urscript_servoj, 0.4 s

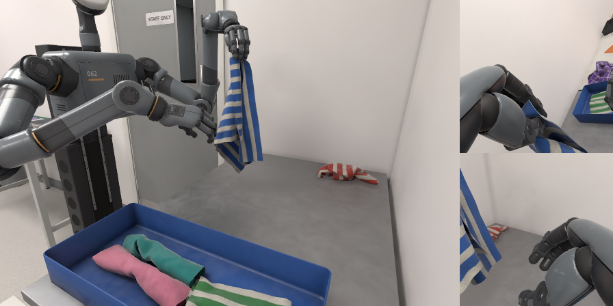R joints 25 45 -26 126 52 -55 53, 558 -40 1078, 0 65 -76, 96 22 20, 37, tips 17 20 124, 26 73 125, 6 75 125, -15 75 121. L joints 49 28 10 119 63 -100 1, 565 158 1291, 30 -30 -90, -62 66 -43, 0, tips 17 -47 120, 24 -57 124, 6 -56 124, -13 -53 121. Torso joints 689. Base. Camera 977 -627 1260, -46 83 -32, 87 48 0
servoj([0.4362, 0.7923, -0.4478, 2.1944, 0.9074, -0.9524, 0.9267]) # right
rq_move(156) # right
set_thumb([0.017, 0.020, 0.124]) # right
set_index([0.026, 0.073, 0.125]) # right
set_middle([0.006, 0.075, 0.125]) # right
set_ring([-0.015, 0.075, 0.121]) # right
servoj([0.8494, 0.4900, 0.1721, 2.0824, 1.0970, -1.7510, 0.0158]) # left
rq_move(255) # left
set_thumb([0.017, -0.047, 0.120]) # left
set_index([0.024, -0.057, 0.124]) # left
set_middle([0.006, -0.056, 0.124]) # left
set_ring([-0.013, -0.053, 0.121]) # left
set_torso([0.689])
set_base([0.000, 0.000, 0.0000])

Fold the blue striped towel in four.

servoj([0.4388, 0.7086, -0.4391, 2.1663, 0.8647, -0.9754, 1.1017]) # right
rq_move(157) # right
set_thumb([0.017, 0.021, 0.124]) # right
set_index([0.026, 0.074, 0.125]) # right
set_middle([0.006, 0.074, 0.125]) # right
set_ring([-0.015, 0.073, 0.121]) # right
servoj([0.8861, 0.5400, 0.1890, 1.9557, 1.3384, -1.7386, -0.1280]) # left
set_thumb([0.020, -0.059, 0.115]) # left
set_index([0.024, -0.045, 0.119]) # left
set_middle([0.006, -0.052, 0.121]) # left
set_ring([-0.013, -0.054, 0.121]) # left
set_base([0.000, 0.000, -0.0001])
